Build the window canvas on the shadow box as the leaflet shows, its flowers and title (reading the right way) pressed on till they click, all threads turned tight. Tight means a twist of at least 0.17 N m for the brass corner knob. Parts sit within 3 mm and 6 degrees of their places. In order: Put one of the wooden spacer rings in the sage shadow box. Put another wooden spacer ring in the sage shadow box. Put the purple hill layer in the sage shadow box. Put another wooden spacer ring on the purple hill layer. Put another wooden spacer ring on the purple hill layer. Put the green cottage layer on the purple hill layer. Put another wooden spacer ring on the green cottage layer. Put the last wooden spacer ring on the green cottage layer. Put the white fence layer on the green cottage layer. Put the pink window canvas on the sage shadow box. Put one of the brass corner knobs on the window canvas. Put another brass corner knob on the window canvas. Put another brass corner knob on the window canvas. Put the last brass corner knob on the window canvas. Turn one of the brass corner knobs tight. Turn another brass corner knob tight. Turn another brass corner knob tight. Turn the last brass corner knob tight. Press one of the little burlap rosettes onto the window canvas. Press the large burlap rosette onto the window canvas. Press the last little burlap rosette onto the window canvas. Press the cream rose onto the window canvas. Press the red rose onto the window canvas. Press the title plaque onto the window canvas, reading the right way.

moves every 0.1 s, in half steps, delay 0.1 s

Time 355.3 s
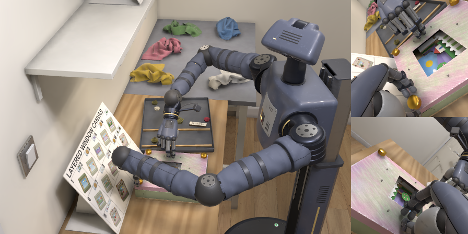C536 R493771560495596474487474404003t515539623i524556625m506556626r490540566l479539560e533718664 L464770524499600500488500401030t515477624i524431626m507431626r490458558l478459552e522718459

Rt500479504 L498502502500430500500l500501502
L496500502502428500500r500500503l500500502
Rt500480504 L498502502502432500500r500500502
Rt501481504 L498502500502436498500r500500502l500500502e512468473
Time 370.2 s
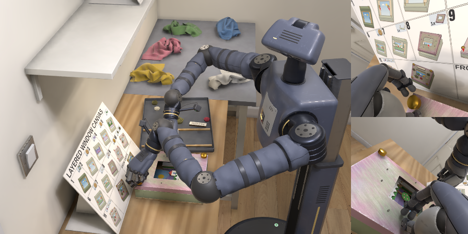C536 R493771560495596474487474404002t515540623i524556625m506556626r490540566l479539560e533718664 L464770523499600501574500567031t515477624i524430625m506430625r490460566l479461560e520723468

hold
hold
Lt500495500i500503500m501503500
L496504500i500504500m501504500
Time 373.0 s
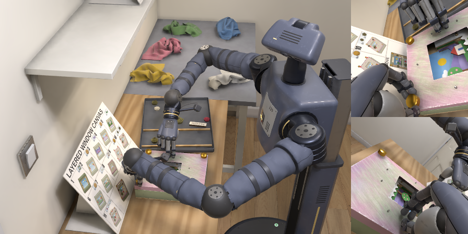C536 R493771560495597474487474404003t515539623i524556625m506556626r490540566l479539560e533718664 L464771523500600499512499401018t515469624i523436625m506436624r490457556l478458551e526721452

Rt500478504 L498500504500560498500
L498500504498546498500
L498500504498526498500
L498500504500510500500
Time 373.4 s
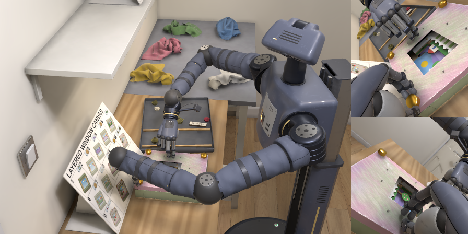C536 R493771559495596474487474404003t515538623i524556625m506556626r490540566l479539560e533718664 L464771523500600500469500405018t515470624i523436625m506436624r490457556l478458551e521720464

Rt500479504 L498500502500502500500
hold
Rt501480504 Lt498493499m501502500
Rt501481504 Lt500498500i500501500m500501500
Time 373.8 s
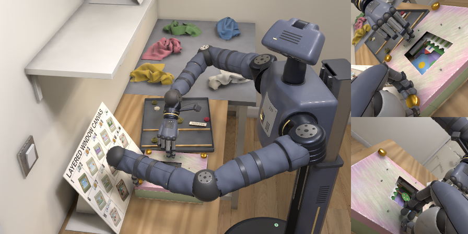C536 R493771560495596474487474404003t515539623i524556625m506556626r490540566l479539560e533718664 L464771523500600500465500406018t515470624i523436625m506436624r490457556l478458551e520720465

L498500504500498500500t500501500i500499500m500499500
Rt501482504 L498500502500496500500t500502500i500498500m499498500
L498500502500490498500t500502499i500496500m500496500
Rt501482504 L496500500500474498500t500502499i500496500
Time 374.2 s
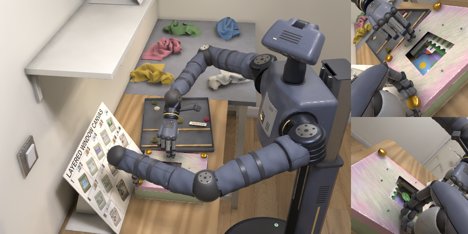C536 R493771560495597474487474404002t515539623i524556625m506556626r490540566l479539560e533718664 L464770524499600500467500406023t515473624i523435625m506435625r490457556l478458551e520720465

Rt501483504 L496502500500458500500i500497500
Rt501483505 L498502498500444500500t500501500e524498442
L498502498500436500500i500498500m500499500r500502502l500501502
L498500500500430500500t500501500r500502503l500500503
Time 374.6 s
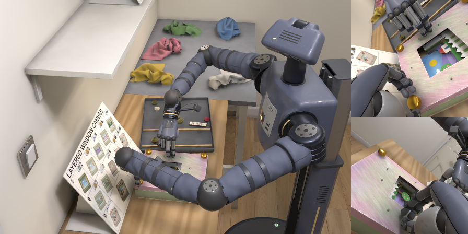C536 R493771560495596474486474404001t515540623i524556625m506556626r490540566l479539560e533718664 L464770524500600500500500400028t515475624i524431625m506432625r490457556l478458551e524720457

L498502500500428500500t500501500m500498500r500502506l500500503
Rt501482503 L496502500502432500500r500501505l500500503
Rt501481503 L496502500502436500500l500500503
L498502500500438498500t500501501r500500502l501502504
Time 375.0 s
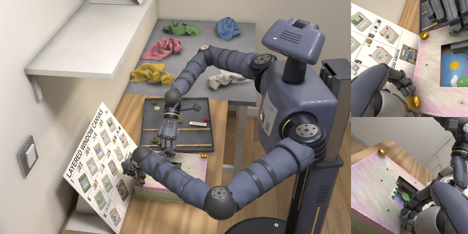C536 R493771560495596474486474404001t515541624i524556625m506556626r490540566l479539560e533718664 L464770524499600500548500412031t515476624i524430625m506430625r490460562l478459555e529718446

Rt500481503 L498502500500438498500r500500502
Rt500480503 L496502502500438500500r500500502
Rt500480504 L496502500500436500500r500500502l500500501
Rt500480504 L498502500500430500500r500500502l500500501e491500513
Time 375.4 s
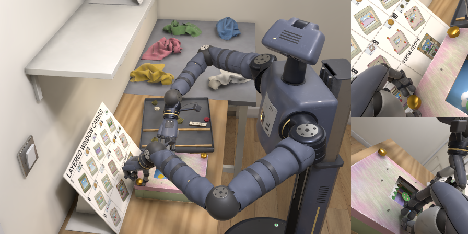C536 R493771560495596474487474404001t515540623i524556625m506556626r490540566l479539560e533718664 L464770523500600500582500442032t515477625i524430625m506430625r490460564l479461559e530716444

Rt500480504 L498504500500424500500
L496502502500414500500
Rt500479504 L496502502500406498500e470510556
L496502502500400498500
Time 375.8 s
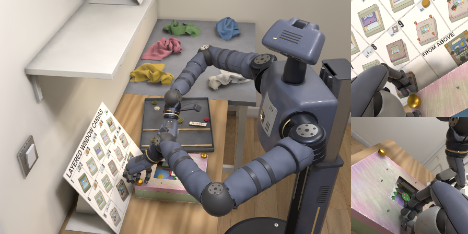C536 R493771560495597474487474404002t515540623i524556625m506556626r490540566l479539560e533718664 L464770523500600500600500497032t515477625i524430625m506430625r490460566l478461560e527717449

L496506500498400500500
L498506500498408500500e470514582
L498506502498420498500
Rt500478504 L498504500498450498500
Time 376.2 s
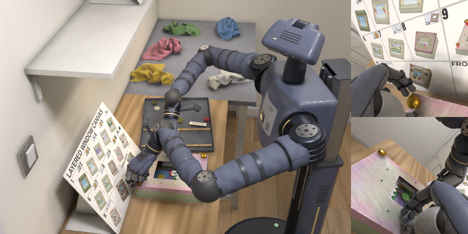C536 R493771560495596474487474404002t515540623i524556625m506556626r490540566l479539560e533718664 L464770523499600501579501561032t515477625i524430625m506430625r490460566l478461560e521720464

hold
hold
hold
Lt500495500i500504500m500503501
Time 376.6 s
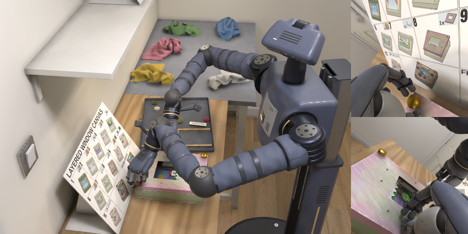C536 R493771560495596474487474404002t515539624i524556625m506556626r490540566l479539560e533718664 L464770523499600500569500572032t515477625i524430625m506430625r490460566l478461560e519721470

Lt500494500i500505500m500504501
Lt500494500m500504500
Rt499477503 Lt500495500i500505500m500506500
L496502502500502500500t500498499i500501500m500501499
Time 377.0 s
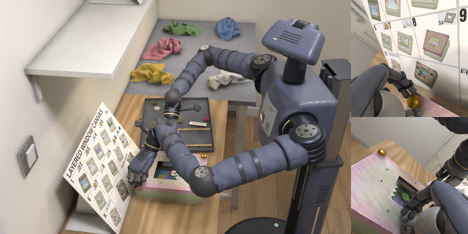C536 R493771560495596474487474404002t515539624i524556625m506556626r490540566l479539560e533718664 L464771523500600500569500572023t515472625i524435625m506434625r490460566l478461560e519721470

Lt501494498i500502499m500502499r500500499l501500499
L496502500500504500500t501489497i499503499m500503498r500500497l501500497
L496502500500510498500t501489497i499504499
L496502500500538498500t501489497i499505499m500504499r500500497l501500497
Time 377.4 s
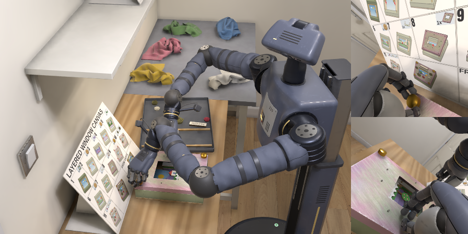C536 R493771560495596474487474404002t515539623i524556625m506556626r490540566l479539560e533718664 L464771524500600500571500570019t515470624i523436625m506436624r490460564l479461558e519721470

Rt500478504 L496502498500568500500t501489497m500504499r500500497l501500498e517484439
L496502498500588500500l500500498
Rt500478504 L496502500502594500500r500500497l500500498
Rt500479504 L496502500502596500500l500500498e534486426
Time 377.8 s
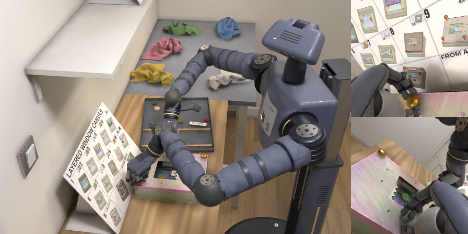C536 R493771560495596474487474404002t515539623i524556625m506556626r490540566l479539560e533718664 L464771523500600499596500527018t516470624i523436625m506437624r490460561l479461555e522719459

L496502500500596500500r500499497l500499498
Rt500480504 L496502500500592500500
L496502502502584500500
L496502502502574500500t499490497r499499498l500499498
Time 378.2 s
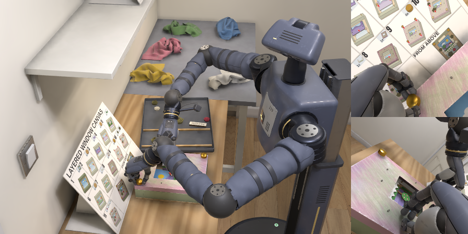C536 R493771560495596474487474404002t515539623i524556625m506556626r490540566l479539560e533718664 L464771523500600499592500461018t516470624i523436625m506437625r490459558l479460553e528716446

Rt501481504 L496502502502568500500
L496502502502564498500
L496502502502562498500r500498499l500499499
L496502502500562500500
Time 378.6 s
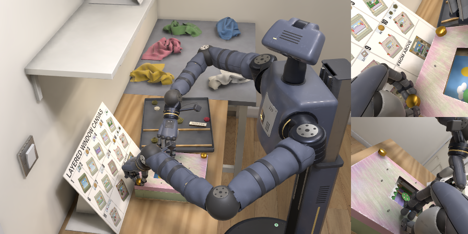C536 R493771560495597474487474404002t515539623i524556625m506556626r490540566l479539560e533718664 L464771523500600500562500422018t515470624i523436625m506437625r490459556l478459551e530716444

Rt501481504 L498502502500564500500
L498502502500570500500
L498502502500574500500e472506548
Rt501482504 L498502502500574500500
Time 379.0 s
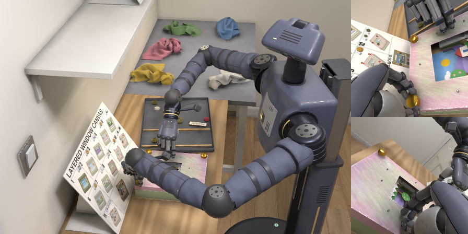C536 R493771560495597474486474404002t515539623i524556625m506556626r490540566l479539560e533718664 L464771523500600500519500402018t515470624i523436625m506437625r490457556l478458550e527719449

L498502502500570500500
L498502502500560500500
L498500502498546500500
L498500502498526500500
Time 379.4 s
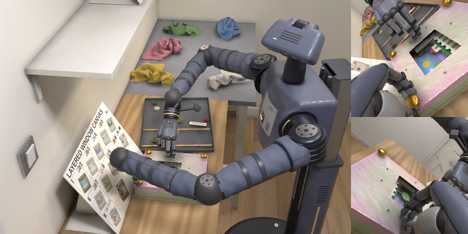C536 R493771560495597474486474404001t515540623i524556625m506556626r490540566l479539560e533718664 L464771523500600501472501404018t515470624i523437625m506437625r490457556l478458550e522720461

L498502502498510500500
Rt500481504
hold
Lt499492498i500503499
Lt500497500i500501500m500501500
L498500502498498500500t500501500i500499500m500499500
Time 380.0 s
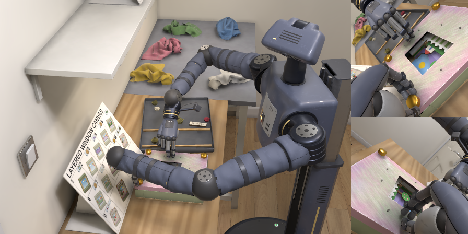C536 R493771560495597474486474404002t515540623i524556625m506556626r490540566l479539560e533718664 L464771523500600501465500406018t515470624i523437625m506438625r490457556l478458550e520719465

L498500502498496500500t500502500i500498500m500498500
L498500500500490500500t500502500i500496500m500496500
L496500500500474500500t500503499i500495500m500495500
L496500498500458500500t500503499i500496500m500495500r500502504l500502503
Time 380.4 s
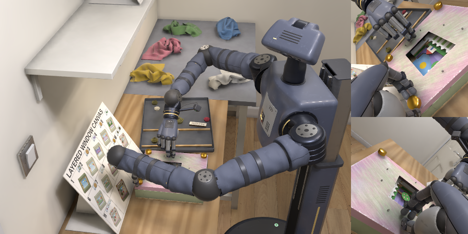C536 R493771560495596474486474404001t515540623i524556625m506556626r490540566l479539560e533718664 L464770524500600500468500405024t515474625i523435625m506435625r490457556l478458550e520719464

Rt499480504 L498502498500444500500t500502500i500497500e522498443
L498502498500434498500r500502507l501502506
L496502498500430500500r500500504l501501503
Rt500480504 L496502500500428500500m501499500r500500503
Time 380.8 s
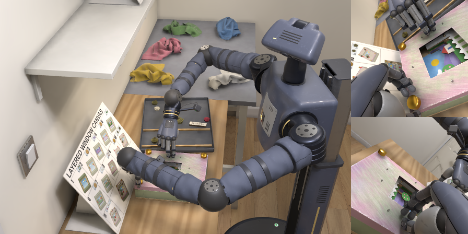C536 R493771560495596474486474404001t515540624i524556625m506556626r490540566l479539560e533718664 L464770524500600499506499400031t515477624i523430625m506431625r490459560l478460554e525719453

L498502502502430500500m501499501r500500502l500500502e519478461
Rt500479504 L498502502502436500500r500500502
L496502500500440500500r500500502
L496502500500440498500r500500502l500500502
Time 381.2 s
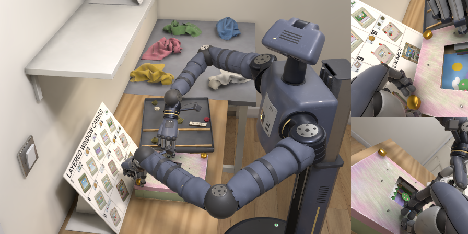C536 R493771560495596474487474404002t515540624i524556625m506556626r490540566l479539560e533718664 L464770524499600500554500416032t515477624i523430625m507429625r490459564l478461557e529715445

L496502500502440498500
Rt500478503 L498504500500436500500l501500501
L498504500500430500500
L496502502500424500500e482504529
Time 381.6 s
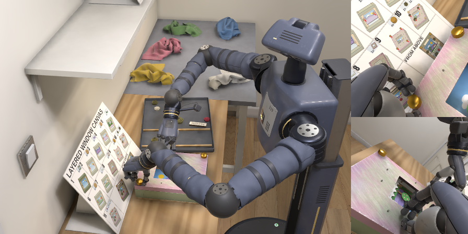C536 R493771560495596474487474404002t515540624i524556625m506556626r490540566l479539560e533718664 L464770523500600500585500447032t515477624i523430625m507429626r490459566l478461559e529713444

L496502502500414498500
L496502502498406498500
L498504502498400500500e465510572
L496504502498400500500
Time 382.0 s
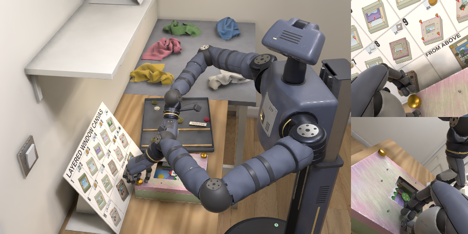C536 R493771560495596474487474404002t515539623i524556625m506556626r490540566l479539560e533718664 L464770523500600501600500506032t515477624i523430625m507430626r490459566l479461559e525715452

Rt500478504 L496504502498406500500
L498506500498418498500e479514573
L500506500498450498500
hold
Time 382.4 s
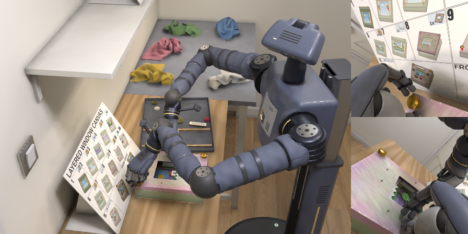C536 R493771560495596474487474404002t515539624i524556625m506556626r490540566l479539560e533718664 L464770523499600500575500567032t515477624i523430625m507430626r490459566l479461559e519718468

hold
Rt499477503
Lt500496500i500504500m500505500
Lt500495500m500506500
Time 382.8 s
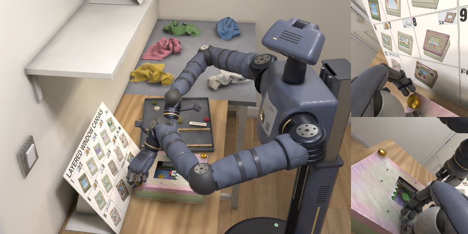C536 R493771560495596474487474404002t515539624i524556625m506556626r490540566l479539560e533718664 L464771523500600500569500572032t515477624i523430625m507430626r490459566l479461559e518718470

Lt500495500i500504500m500506500
Lt500495500i500504500m500505500
Rt500478504 Lt500501500i500504500
L496502500500502500500t500498499i500500499m500502499
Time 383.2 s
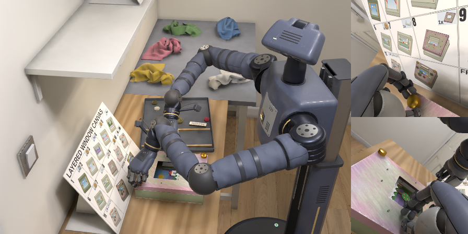C536 R493771560495596474487474404003t515539623i524556625m506556626r490540566l479539560e533718664 L464771523500600500569500572021t515472625i523435625m507436626r490459566l479461559e518718470

Rt500479504 Lt501493498i500501499m499503498r500500498l500500499
L496502502500504500500t501489497i500502499m499504498r500500497l500500497
Rt500480504 L496502502500510500500i500503499
Rt501481504 L496502500500538498500r500500497l501500497
